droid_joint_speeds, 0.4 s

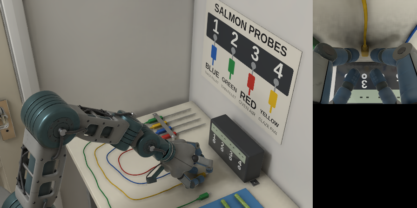R joints 50 -56 11 123 9 1 -36, 666 -126 916, 70 -8 -71, 58 64 50, 32, tips 0 -26 158, 25 0 157, 0 25 158, -25 0 158. Torso joints 514. Camera 69 -826 1826, 43 68 -59, 85 -53 0

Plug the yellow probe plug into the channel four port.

[0.00, 0.01, 0.05, 0.01, 0.00, -0.06, 0.01, 0.87, 0.000, 0.016, 0.000, -0.013, 0.000, 0.000, 0.000, -0.012, 0.000, 0.012, 0.000, 0.000, 0.000]
